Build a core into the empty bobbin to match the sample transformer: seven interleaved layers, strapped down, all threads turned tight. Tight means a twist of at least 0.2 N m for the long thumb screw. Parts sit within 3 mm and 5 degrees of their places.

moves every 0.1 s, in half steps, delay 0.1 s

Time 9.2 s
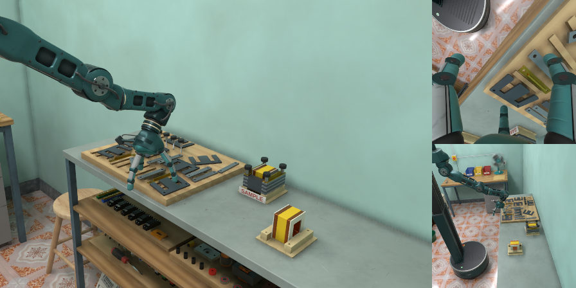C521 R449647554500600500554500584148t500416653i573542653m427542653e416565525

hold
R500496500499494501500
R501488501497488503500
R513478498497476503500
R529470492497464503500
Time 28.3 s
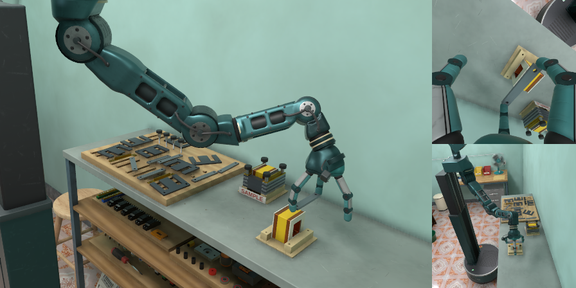C521 R568629485500600500428500569133t500420652i562536652m436537653e490584497

R499538501e501540501
R499532501e501538501
R500518500e503528500
hold
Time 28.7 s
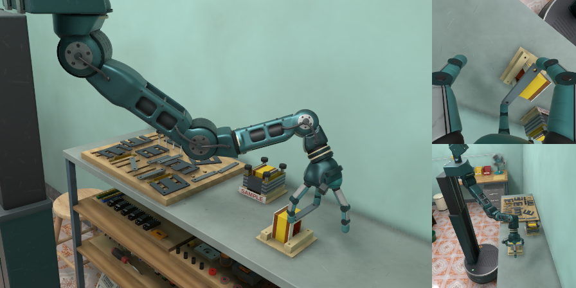C521 R568637485500600500428500569133t500420652i562536652m436537653e490592497

hold
hold
hold
hold
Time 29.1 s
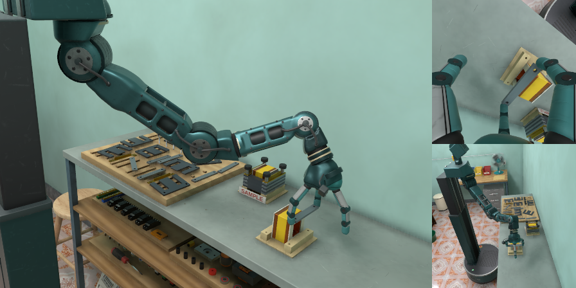C521 R568637485500600500428500569133t500420652i562536652m436537653e490594497

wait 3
R499504501
R497512503
R496526502
R496540502500498500500
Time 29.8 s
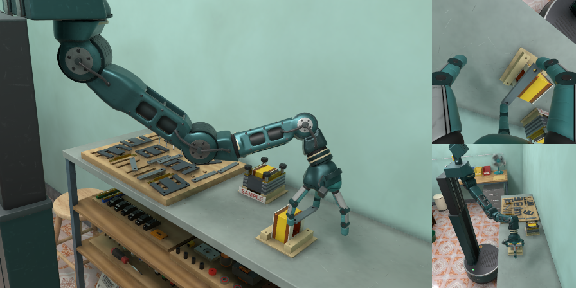C521 R567638485500600500428500569133t500420652i562536652m436537653e490594497

R497554500
R499558501
R499550501
R499538501500500500500
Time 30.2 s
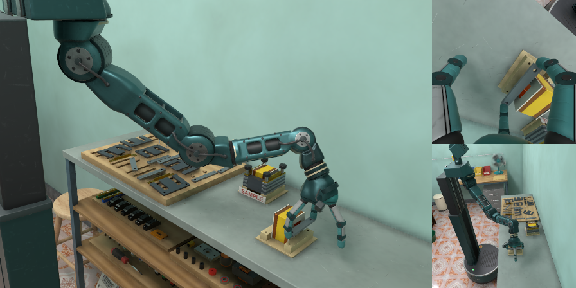C521 R567649485500600500427500569133t500420652i562536652m436537653e488596497

R497524503
R497514503
hold
R500504500
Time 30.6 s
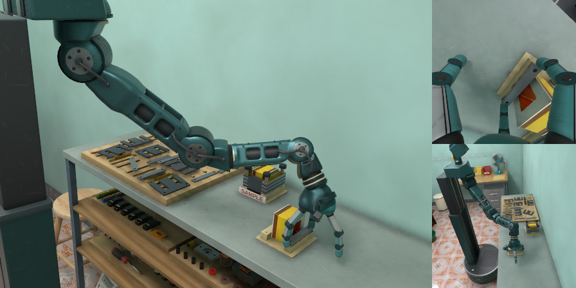C521 R567655486500600500427500569133t500420652i562536652m436537653e488597498

hold
hold
hold
Ri501501502m500500502
Ri498499503m503498503
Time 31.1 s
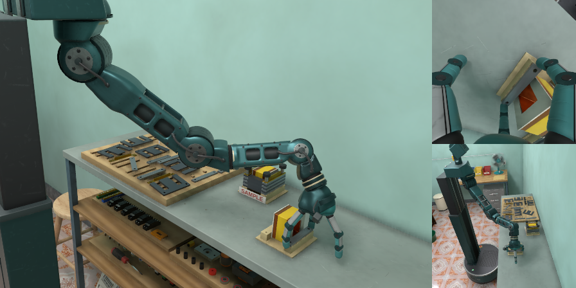C521 R567656486500600500427500569133t500420652i562536652m436537653e488597498

Ri496498504m505497504
Ri497498503m504498503
Ri500500502m501499502
Ri505503500m496502500
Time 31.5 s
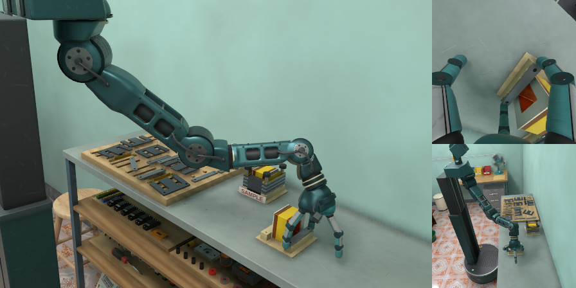C521 R567655486500600500427500569135t500420652i563536655m435537655e488597498

hold
Ri508504497m491505496
Rm494503497
hold
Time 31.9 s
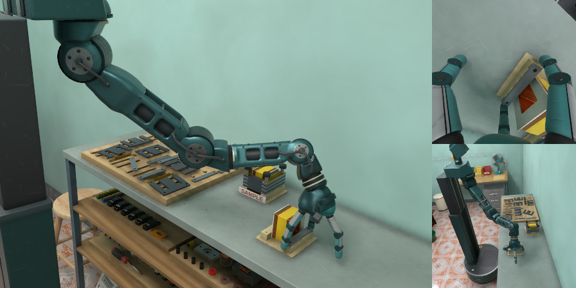C521 R567656486500600500427500569142t500420652i568539655m431540655e488597498

Ri502501499
Ri501501499
hold
R499494501
R499488501
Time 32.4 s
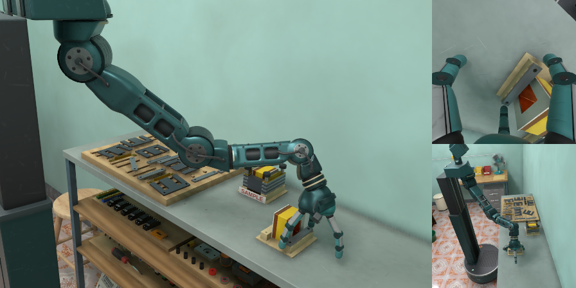C521 R567655486500600500427500569148t500420652i572542652m427542653e488597498

R500470500
R499452499
R500438500
R500434500
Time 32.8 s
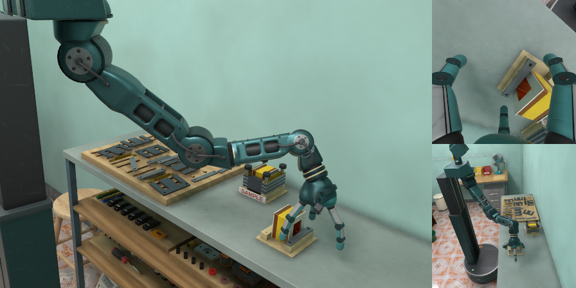C521 R566648486500600500427500569148t500420652i573542652m427542653e488597498

R500446500
R500464500
R500482500
hold
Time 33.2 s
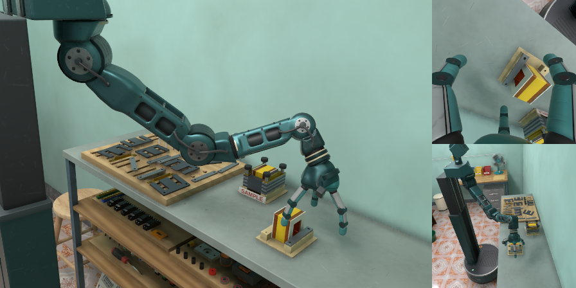C521 R566638486500600500427500569148t500420652i573542652m427542653e489595498

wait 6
Rt500499500
Rt500497500
Rt500497500
Rt500497500
Rt500499500
hold
hold
hold
R500496500
R500484500e500484500
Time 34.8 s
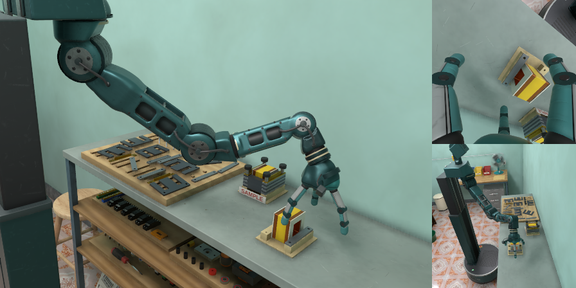C521 R566638486500600500427500569148t500416652i573542652m427542653e489595498

R500466500e500466500
R500452500e501454501
R500444500e503452500
R500450500e503454500
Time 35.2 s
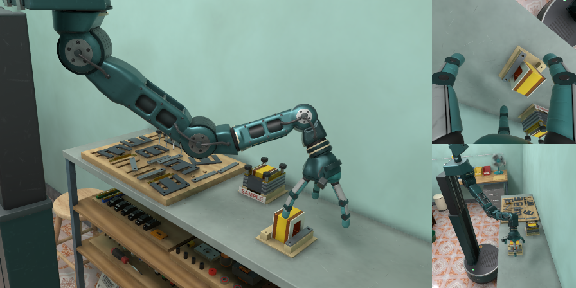C521 R566631486500600500427500569148t500416652i573542652m427542653e489589498

R500456500e500456500
R500458500e500456500
R500462500e500458500
R500476500e497466500
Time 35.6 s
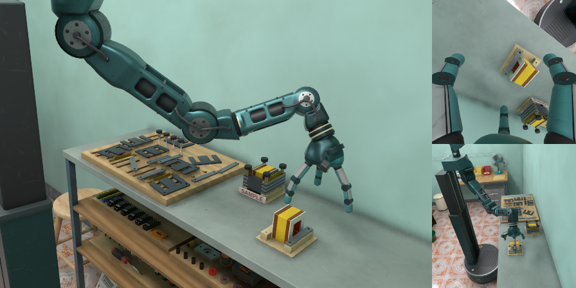C521 R567621486500600500427500569148t500416652i573542652m427542653e490579498

hold
hold
hold
hold
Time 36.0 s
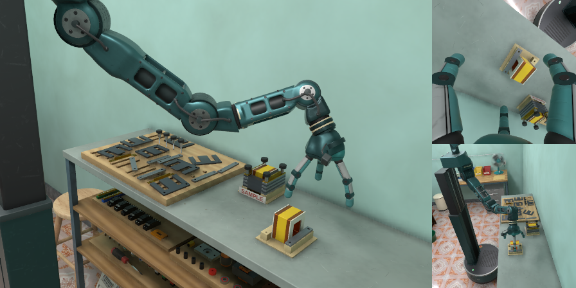C521 R566618486500600500427500569148t500416652i573542652m427542653e489575498

hold
R493490513500508500500t500506500i495497500m505497500
R487482526500518497500t500511500i490494500m510494500
R481476550500534494500t500512500i490494500
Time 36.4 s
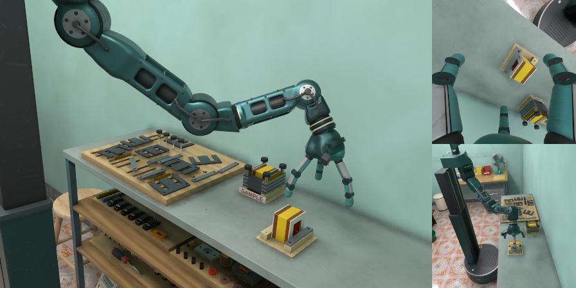C521 R566617487500600500429500570148t500417652i572541652m428542653e489575498

R474474572501550493500t500509500i490494500m509495499
R476478590504560490500t500506500i490494500m509495499
R482490598507566490500t500505500i490494500m509495500
R494508598508564488500t500505500i490494500m510494500
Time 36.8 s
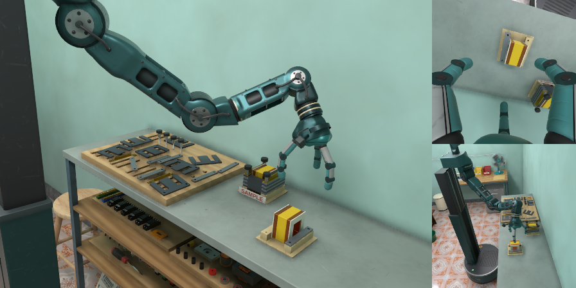C521 R562612501506600501456502590120t500431653i558534653m441534653e488576507

R503522593509560487500t500507500i490494500m511494500
R510528592515556484500t500508500i490494500m510494500
R513530592519554482500t500508500i490494500m510494500
R512526593523552478500t500508500i490494496m510494498
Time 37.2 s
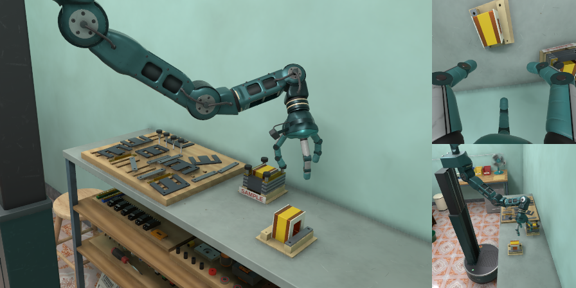C521 R562616521517598503500497600096t500439653i546527653m453527652e490570518

R508518597529552475500t500508500i490494491m510494494
R499510600536550473500t500509500i490494487m510494489
R491500604543550472500t500510499i496497493m510494486
R478490603550548476500t500512493i496498493m504498493
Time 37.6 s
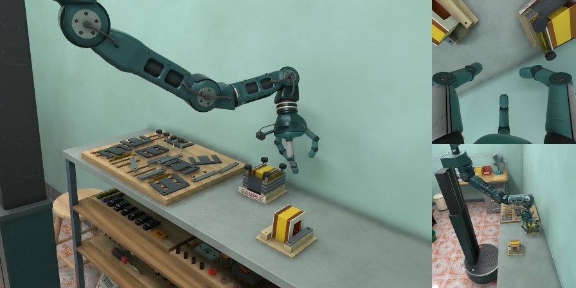C521 R564620542537592512534474590069t500449653i533519644m466520647e488569525

R467482600554546480500t500512489i497498495m503498494
R451478597559542487500t500511487m501499498
R438480596559538495500t500509494i497498498m504498497
R428490589557534506500t500508500i490494494m511494494
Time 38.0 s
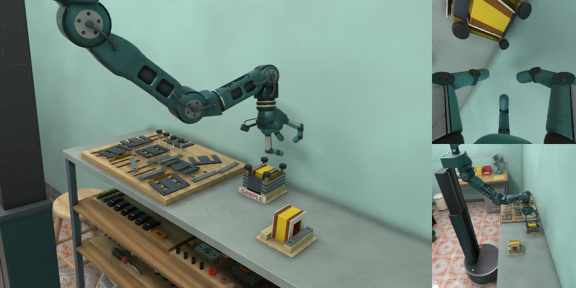C521 R557617564557577528554438557050t500464642i528516637m472516637e478580528

R421502582552532518500t500498502i501500500m499500500
R415518574542530528500t500499496
R412530571533528538500
R412540565519528547500
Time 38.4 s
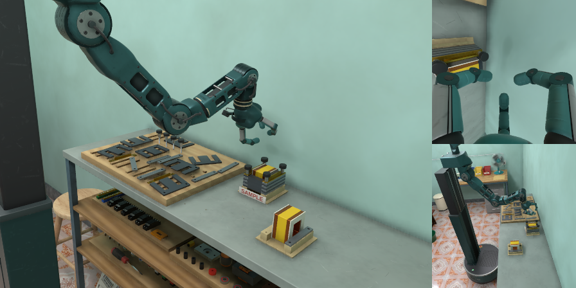C521 R541617583558571540571432517044t500468640i525515635m475515635e468588528

R412542563508528554500
R412536563496530557500
R410524564488532557500
R410502564479534555500
